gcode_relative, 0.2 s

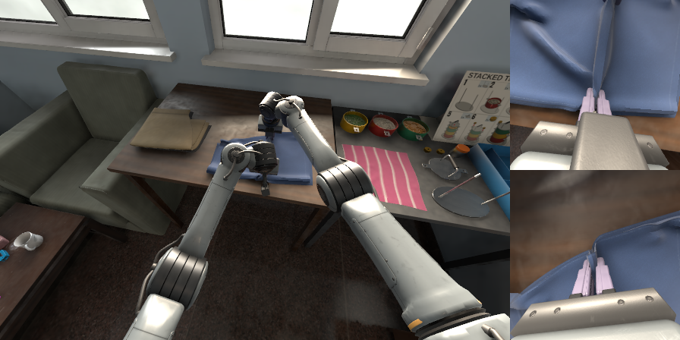R 776 -269 815, 28 -14 -95, -45 -89 0, 11. L 607 -183 814, 39 -20 -90, -45 -89 0, 8. Base. Head -18 54. Camera 229 -22 1382, 56 -18 -81, -31 -95 0

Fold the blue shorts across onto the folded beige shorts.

T1 G91 G1 X-0.4 Y0.2 Z15.9 A0.0 B0.0 C0.0 S6.5
T2 G91 G1 X-1.6 Y0.4 Z15.7 A0.0 B0.0 C0.0 S4.8
